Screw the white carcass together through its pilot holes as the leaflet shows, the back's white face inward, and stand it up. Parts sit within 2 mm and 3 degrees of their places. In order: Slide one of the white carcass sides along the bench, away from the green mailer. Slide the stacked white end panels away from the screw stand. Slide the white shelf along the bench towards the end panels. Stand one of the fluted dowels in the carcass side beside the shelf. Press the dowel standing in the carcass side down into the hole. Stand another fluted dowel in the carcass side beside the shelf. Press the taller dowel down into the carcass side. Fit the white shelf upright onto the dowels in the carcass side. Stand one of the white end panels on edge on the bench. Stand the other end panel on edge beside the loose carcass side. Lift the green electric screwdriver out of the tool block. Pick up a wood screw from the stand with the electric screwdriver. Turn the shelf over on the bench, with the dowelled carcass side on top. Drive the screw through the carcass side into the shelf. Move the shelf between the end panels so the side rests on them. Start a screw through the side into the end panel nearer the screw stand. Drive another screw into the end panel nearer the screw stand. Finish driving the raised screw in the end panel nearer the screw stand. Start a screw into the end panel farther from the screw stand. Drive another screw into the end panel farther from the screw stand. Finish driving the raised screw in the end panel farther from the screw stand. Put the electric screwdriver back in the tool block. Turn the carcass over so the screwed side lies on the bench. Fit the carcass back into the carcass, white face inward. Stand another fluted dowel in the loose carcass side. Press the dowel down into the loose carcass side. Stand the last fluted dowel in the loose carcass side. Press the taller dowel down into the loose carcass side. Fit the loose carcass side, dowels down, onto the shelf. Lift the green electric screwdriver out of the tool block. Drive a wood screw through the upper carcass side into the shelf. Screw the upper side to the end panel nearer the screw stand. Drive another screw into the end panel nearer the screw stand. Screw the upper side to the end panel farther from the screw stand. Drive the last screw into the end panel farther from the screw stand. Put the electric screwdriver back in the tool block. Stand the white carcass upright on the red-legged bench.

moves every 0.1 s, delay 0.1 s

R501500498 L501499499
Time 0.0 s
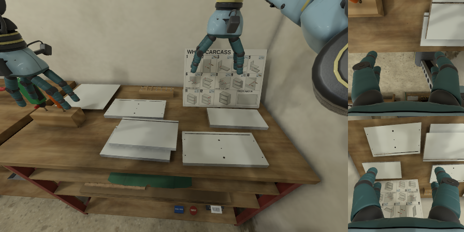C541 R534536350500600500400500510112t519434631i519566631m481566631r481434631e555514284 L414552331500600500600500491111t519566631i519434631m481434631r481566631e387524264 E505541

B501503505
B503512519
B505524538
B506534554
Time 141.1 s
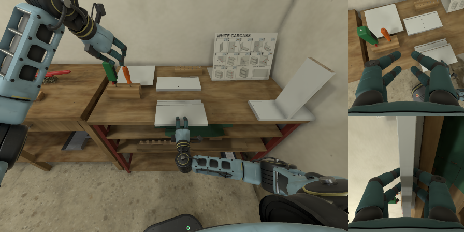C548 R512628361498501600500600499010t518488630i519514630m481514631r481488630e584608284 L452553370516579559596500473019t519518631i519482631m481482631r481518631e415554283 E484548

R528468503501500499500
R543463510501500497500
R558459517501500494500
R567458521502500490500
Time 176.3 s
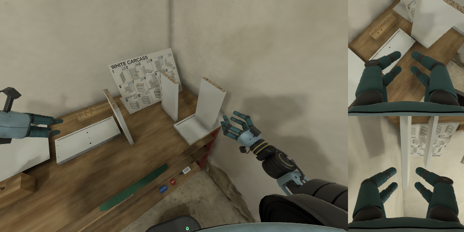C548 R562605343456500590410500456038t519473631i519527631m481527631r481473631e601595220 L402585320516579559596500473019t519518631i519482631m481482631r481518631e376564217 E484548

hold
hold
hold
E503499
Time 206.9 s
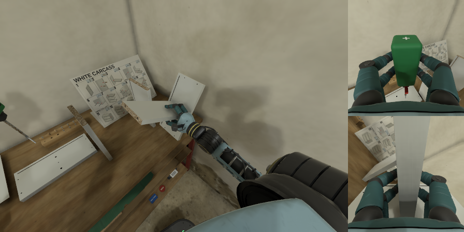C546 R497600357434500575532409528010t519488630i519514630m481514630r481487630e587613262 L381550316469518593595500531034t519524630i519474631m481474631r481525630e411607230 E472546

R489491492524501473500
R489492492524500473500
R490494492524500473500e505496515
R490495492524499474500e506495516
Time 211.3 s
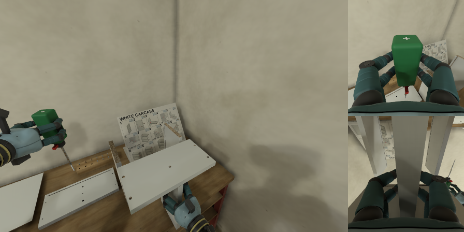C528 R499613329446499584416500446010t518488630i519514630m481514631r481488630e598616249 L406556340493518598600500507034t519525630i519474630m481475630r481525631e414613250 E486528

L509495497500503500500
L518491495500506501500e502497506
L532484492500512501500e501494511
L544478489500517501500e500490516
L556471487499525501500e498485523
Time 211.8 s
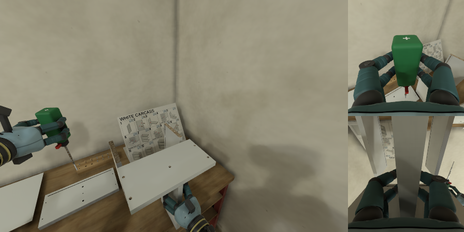C528 R500613329446499584416500446010t518488630i519514630m481514631r481488630e598616249 L412554339500518598600500500034t519525630i519474630m481475630r481525631e414613251 E486528

L564466485499530501500e498478529
L570462484499534501500e500473534
L574461483499535501500e505469537
L577460484499534500500r500445456e510468538
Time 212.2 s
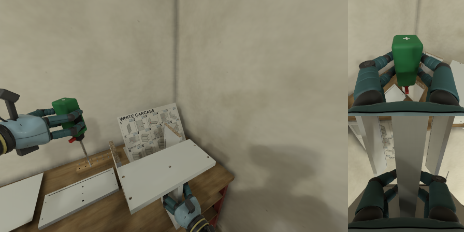C528 R499613329446499584416500446010t518488630i519514630m481514631r481488630e598616249 L431544335530519594595501470034t519525630i519474630m481475630r481525631e414607259 E486528

L579462485499531500500e515469537
Rt500536475r500548444 L581465487500527500500e522470535
L583470488500523500500e527473532
L584475491501519499500e532478527
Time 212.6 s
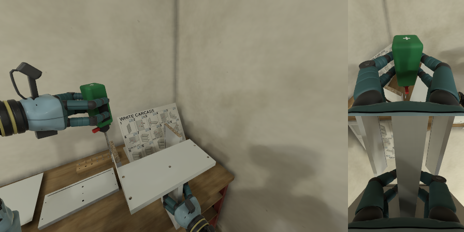C528 R499613329446499584416500446010t518488630i519514630m481514631r481488630e598616248 L456533331558520579581501441034t519525630i519474630m481475630r481525631e417597271 E486528

L584480493501515499500e534481523
L581486495501512499500e534486518
L576492496501509499500e533490514
R500498498500500499500 L563498497501506499500e528495509
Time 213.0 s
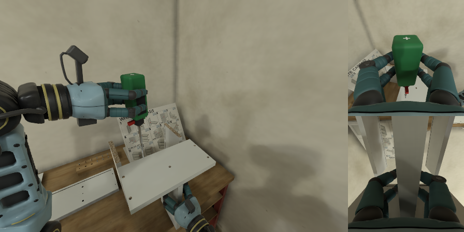C528 R499613329446499584416499446010t518488630i519514630m481514631r481488630e598616248 L482527330570519569570500429034t519525630i519474630m481475630r481525631e427591278 E486528

L549504498501504499500e522502504
L532508498
L519510498
L509510498
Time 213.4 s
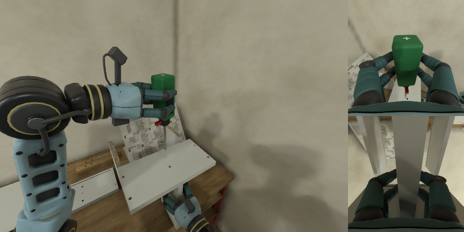C528 R499612329446500584416500446010t518488630i519514630m481514631r481488630e598616249 L497528329573518566567500426034t519525630i519474630m481475630r481525631e434589281 E486528

L503509498
L500506498500501500500
hold
hold
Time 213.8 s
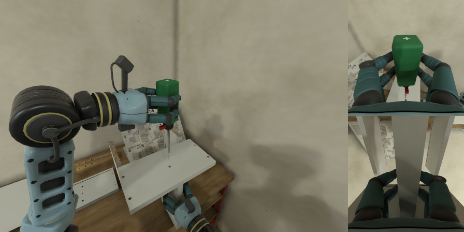C528 R499612329446500584416500446010t518488630i519514630m481514631r481488630e598616249 L499531329573518566567500426034t519525630i519474630m481475630r481525631e435592279 E486528

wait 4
L499499497
hold
hold
hold
L499503498
L500508498
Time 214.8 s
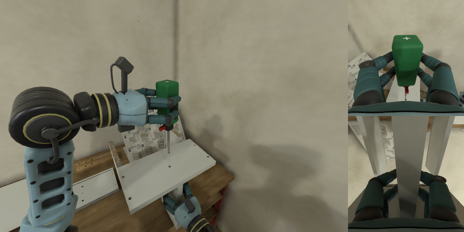C528 R499612329446500584416500446010t518488630i519514630m481514631r481488630e598616249 L499531329573518565567500425034t519525630i519474630m481475630r481525631e435592279 E486528

L500513498
L501515498500499500500
L500515498
L500514498e500512491
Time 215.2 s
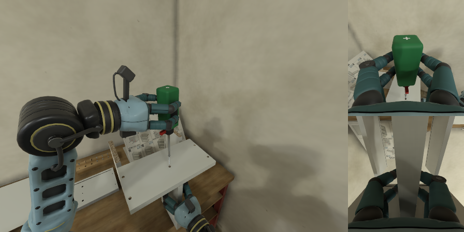C528 R499612329446500584416500446010t518488630i519514630m481514631r481488630e598616249 L499536329573518566567500426034t519525630i519474630m481475630r481525631e434595277 E486528

Rt500536476i500451447r500548443 L500512498e501511492
L500510498
hold
L499503498
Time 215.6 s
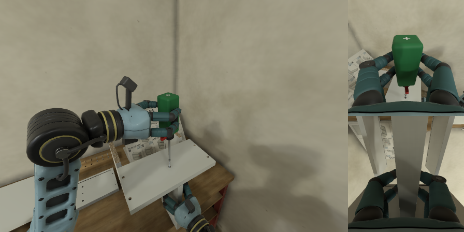C528 R499613329446500584416500446010t519488630i519514630m481514631r481488630e598616249 L499540329573518566567500426034t519525630i519474630m481475630r481525631e434599275 E486528

hold
hold
hold
L500503497
L500507497
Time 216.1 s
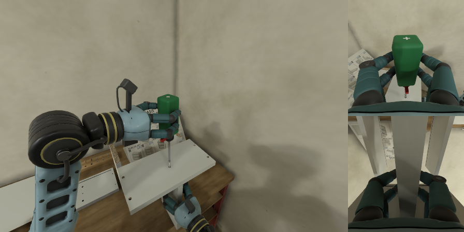C528 R499613329446500584416500446010t519488630i519514630m481514631r481488630e598616249 L499541329573519566567500426034t519525630i519474630m481475630r481525631e434600274 E486528

L499509498
L499508500
L499508501
L499507501
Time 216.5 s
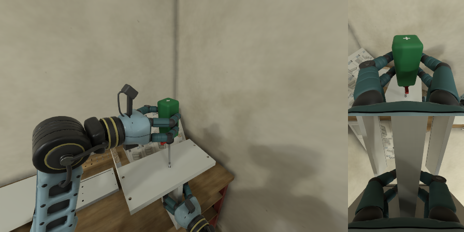C528 R499613329446500584416500446010t519488630i519514630m481514631r481488630e598616249 L499543330573518566567500426034t519525630i519474630m481475630r481525631e433602273 E486528

L499507500i500554448r500445455
hold
L500507501
L500508502t500458474i500555455m500555454r500445453
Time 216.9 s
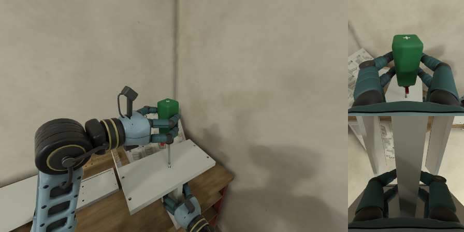C528 R499613329446500584416500446011t519488630i519514630m481514631r481488630e598616250 L499544330573517566567500426034t519525630i519474630m481475630r481526631e433603273 E486528

hold
L500508501
L500508501
L500508501
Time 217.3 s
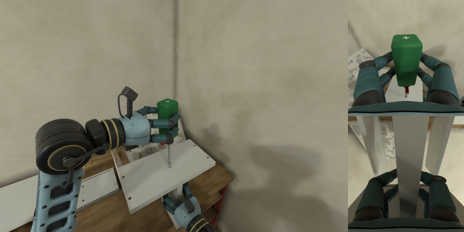C528 R499613329446500584416500446011t519488630i519514630m481514631r481488630e597616250 L499544330573517566567500426034t519524630i519474630m481475630r481525631e433603273 E486528

hold
hold
hold
Rt500535477i500451446
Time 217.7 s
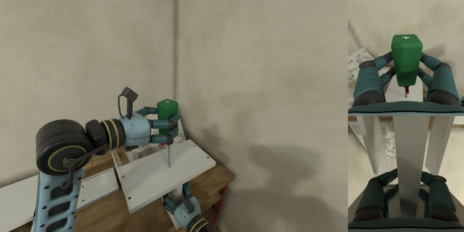C528 R499613329446500584416500446011t519488630i519514630m481514631r481488630e597616250 L499544330573518566568500426034t519524630i519474630m481475630r481525631e433603272 E486528

hold
hold
L500508501
L500509500
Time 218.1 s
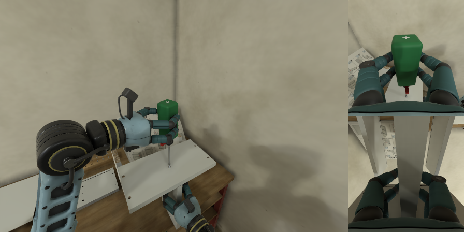C528 R499613329447500585415500447011t519488630i519514630m481514631r481488630e597616249 L499545330572518567568500426034t519524630i519474630m481475630r481525631e433603272 E486528

L500510500
L501510501
L501510501
L501510502
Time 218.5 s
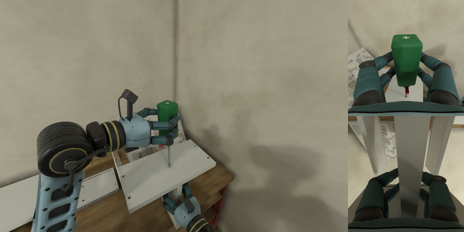C528 R499613329447500585415500447011t519488630i519514630m481514631r481488630e597616250 L499545330572517567568500426034t519524630i519474630m481475630r481525631e433604272 E486528

L501510501
R500499500 L501510502
L501510501
L501510502
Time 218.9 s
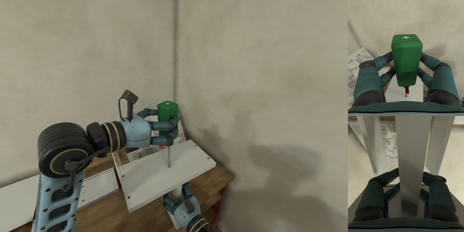C528 R499613329447500585415500447011t519488630i519514630m481514631r481488630e597616250 L499546331572517567568500427034t520524630i519474630m481475630r481525631e432604272 E486528

L501510502
L501510502e502506495
L501511502e502507495
hold
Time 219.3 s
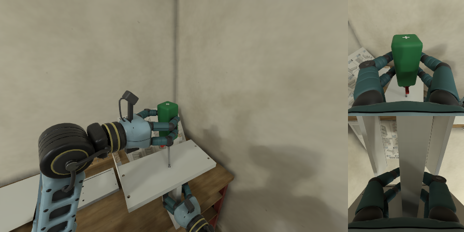C528 R499613329447500585415500447011t519488630i519514630m481514631r481488630e597616250 L499546331572517567568500427034t520524630i519474630m481475630r481525631e433604271 E486528

hold
L501511501
hold
hold
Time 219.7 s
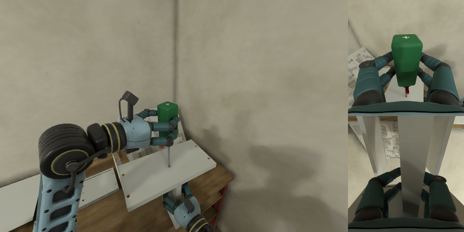C528 R499613329447500585415500447011t519488630i519515630m481514631r481488630e597616250 L499546331572517567568500427034t520524630i519474630m481475630r481525631e433605271 E486528

L501511502
hold
L501511502
hold
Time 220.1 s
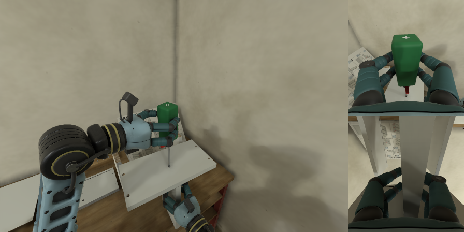C528 R499613330447500585415500447011t519488630i519515630m481514631r481488630e597616250 L498547331572517567568500427034t520524630i519474630m481475630r481525631e433605271 E486528

L502511502
hold
Rt500535478i500451445m500449447 L501511501
L501511501
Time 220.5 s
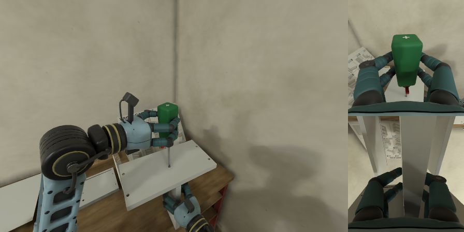C528 R499613330447500585415500447011t519488630i519515630m481515631r481488630e597616250 L499547331572517567568500427034t520524630i519474630m481475630r481525631e433605271 E486528

L501511501
hold
L501512502
L501512502499502501500
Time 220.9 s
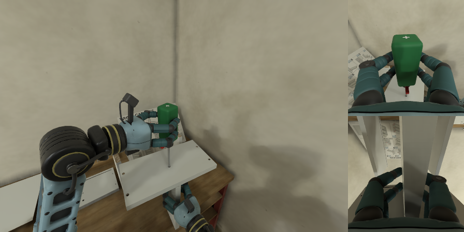C528 R499613330447500585415500447011t519488630i519515630m481515631r481488630e597617250 L499547331572517567568501427034t520524630i519474630m481475630r481525631e433606271 E486528

hold
hold
L502512502
hold
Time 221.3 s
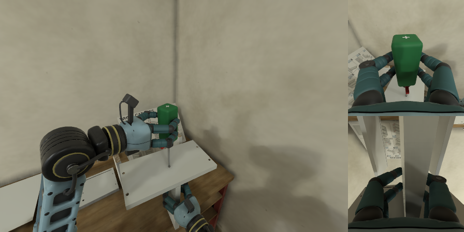C528 R499613330447500585415500447011t519488630i519515630m481515631r481488630e597617250 L498548331572517567568501427034t520524630i519474630m481475630r481525631e433606270 E486528

L502512502
L501512502
L501512502
L501512502
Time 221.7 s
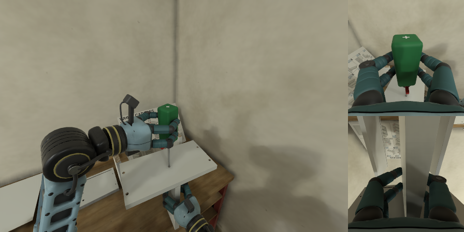C528 R499613330447500585415500447011t519488630i519515630m481515631r481489630e597617250 L499548331572517567568501427034t520524630i519474630m481475630r481525631e433606270 E486528

hold
L501512502
Ri500451444m500448446 L502513502
hold
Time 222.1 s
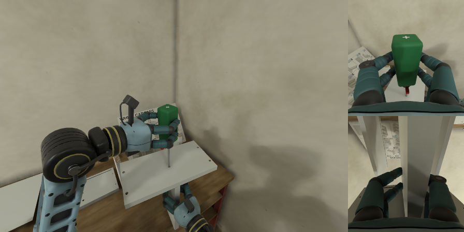C528 R499613330447500585415500447011t519489630i519515630m481515631r481489629e597617250 L498548331572517567568501427034t520524630i519474630m481475630r481525631e433606270 E486528

L502513502
Rt500534479m500448444r500547445
hold
hold
